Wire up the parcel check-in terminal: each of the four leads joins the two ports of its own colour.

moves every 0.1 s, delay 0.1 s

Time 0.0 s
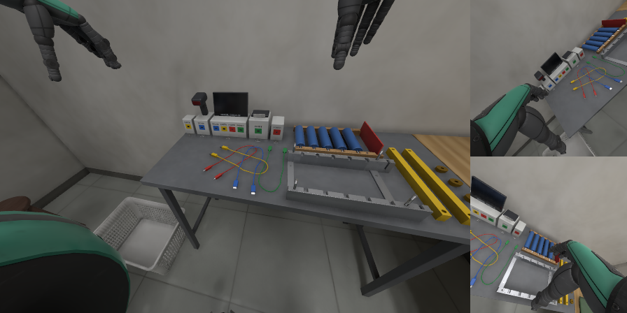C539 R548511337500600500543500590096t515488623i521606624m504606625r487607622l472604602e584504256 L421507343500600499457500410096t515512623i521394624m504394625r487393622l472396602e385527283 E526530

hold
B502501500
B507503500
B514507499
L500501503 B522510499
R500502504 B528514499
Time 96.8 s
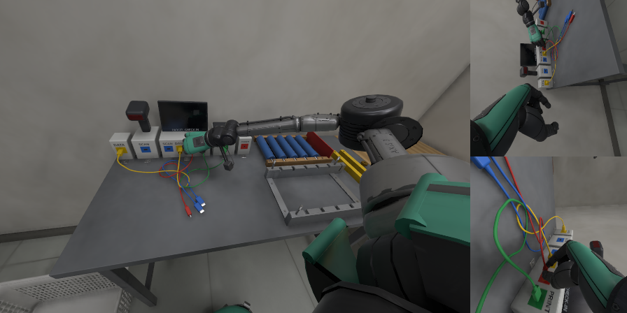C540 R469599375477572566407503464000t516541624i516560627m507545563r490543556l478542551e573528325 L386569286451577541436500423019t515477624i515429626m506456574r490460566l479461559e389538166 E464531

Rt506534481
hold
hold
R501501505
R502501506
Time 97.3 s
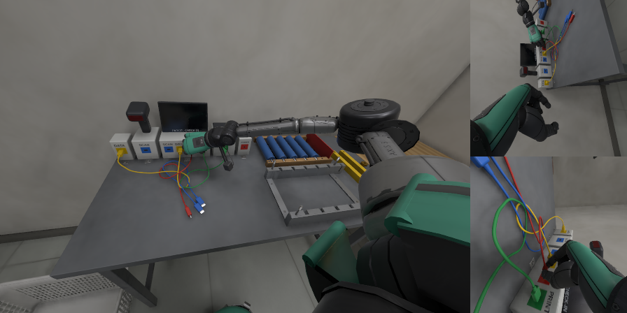C539 R468599375477572566407503464000t517541624i516561628m507545563r490543556l478542551e573530325 L386570286451577541437500423019t515477624i515429626m506456574r490460566l479461559e389538166 E464531

R502501508
R502501509
R502501510
R502501510t504533482i508459479
hold
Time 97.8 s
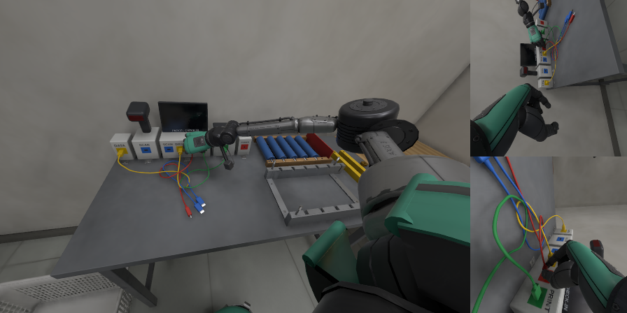C539 R469600377476572565407503463000t517542624i516561628m507545563r490543556l478542551e572530325 L386570286451577541437500423019t515477624i515429626m506456574r490460566l479461559e389538166 E464531

R502500508
R502500508501502500500
hold
hold
hold
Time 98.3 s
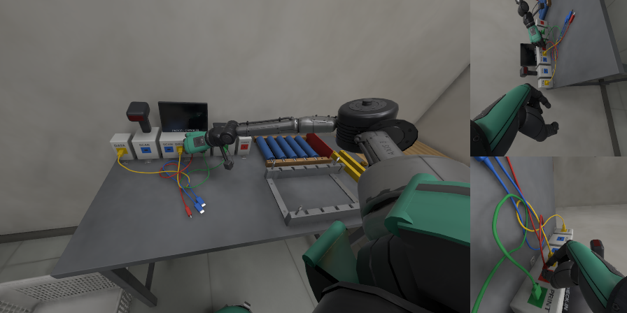C539 R469600377477572566407503463000t517542623i516562628m507545563r490543556l478542551e572530325 L386570286451577541437500423019t515477624i515429626m506456574r490460566l479461559e389538167 E464531

R502500510
R502500511
R501500507
R501500502i509457478
R501500500
R501500499
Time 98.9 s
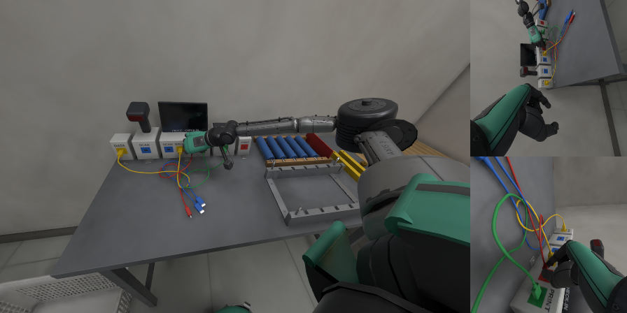C539 R468600377477572566407503464000t517543623i515562628m507545563r490543556l478542551e572530325 L386570286451577541437500423019t515477624i515429626m506456574r490460566l479461559e389538166 E464531

R501500498
hold
R501499498500500500500
hold
hold
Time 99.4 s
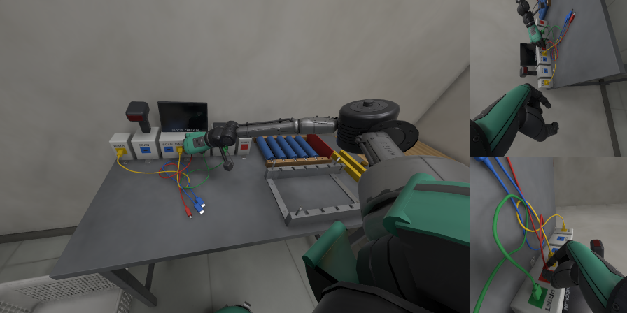C540 R469600376477571566407503464000t516542623i515562628m507545563r490543556l478542551e573530324 L386570286451577540436500423019t515477624i515429626m506456574r490460566l479461559e389538166 E464531

R501499499t502525488i506466486
Rt501509497i502488497
Rt500499500i500501500
R500498498i499501500
R501495494499504500500t500499500i499502500
R501492491499508500500t501499499
